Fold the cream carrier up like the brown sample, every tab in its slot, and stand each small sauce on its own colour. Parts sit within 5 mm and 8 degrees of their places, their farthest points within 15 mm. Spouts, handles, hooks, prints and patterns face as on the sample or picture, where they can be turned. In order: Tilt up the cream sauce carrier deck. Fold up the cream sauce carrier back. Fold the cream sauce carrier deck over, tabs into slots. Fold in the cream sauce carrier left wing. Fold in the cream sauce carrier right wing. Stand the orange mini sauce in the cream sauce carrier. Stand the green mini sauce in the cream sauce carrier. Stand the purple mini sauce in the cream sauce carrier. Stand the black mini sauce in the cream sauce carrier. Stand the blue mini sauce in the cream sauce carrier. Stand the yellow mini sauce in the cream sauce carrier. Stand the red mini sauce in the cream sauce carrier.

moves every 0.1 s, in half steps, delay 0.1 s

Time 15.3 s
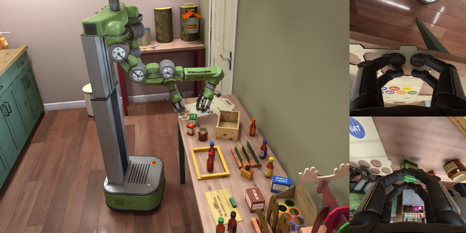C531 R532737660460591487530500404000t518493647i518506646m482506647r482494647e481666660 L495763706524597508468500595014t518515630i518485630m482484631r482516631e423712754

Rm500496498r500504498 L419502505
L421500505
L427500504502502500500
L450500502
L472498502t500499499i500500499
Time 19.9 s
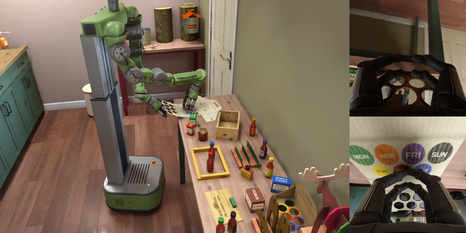C531 R511757701460591490525500403000t517494645i518504645m482505646r482495646e467685676 L479765702572569512477507597015t518515631i518484630m482484631r482516631e423712770

L543450510502500482500
L545454512501500484500
L547460512503500486500
L545468512503498488500m500501500
L541474510503498490500
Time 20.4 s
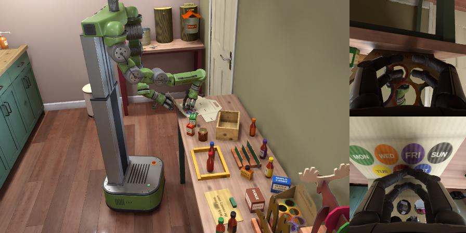C531 R511757701461591490525500403000t517494646i518504645m482505646r482495646e467685676 L491752705581557513479508597015t518515631i518484630m482484631r482516631e421712771

L532482507503498492500
L518492504
L496504498500500502500
L477514492497502506500
L457528488495502510500
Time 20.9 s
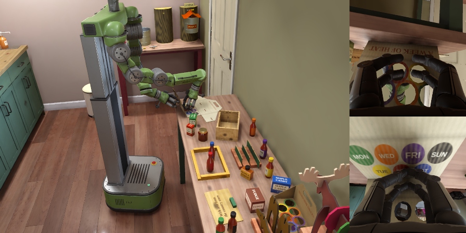C531 R511757701460591490525500403000t517494646i518504645m482505646r482495646e467685676 L494750706583554514478507597015t518515631i518484630m482486630r482515630e420712770

R494512495 L445540483493502511500m500499500
R494502495 L445550481493502511500
R488490495 L448550479495502512500
R473486492i500477487 L446534469495502514500
R461490489i500476486r500525487 L445514461495502516500
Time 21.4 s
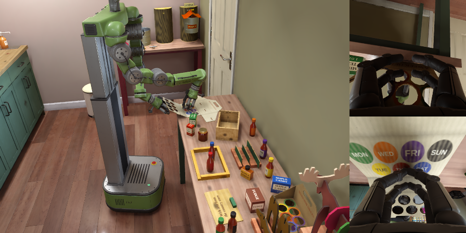C531 R509756701460591489526500403000t518494646i518504646m482505646r482495646e466685676 L481761701578562510479510597015t518515631i518484630m482485630r482515630e423712771

R465502489 L453496462495502514500
R480512494 L470486471497502510500
R494520497m500475486 L495478488500500504500
R502520500 L514470501
R500520500 L529460509502498498500
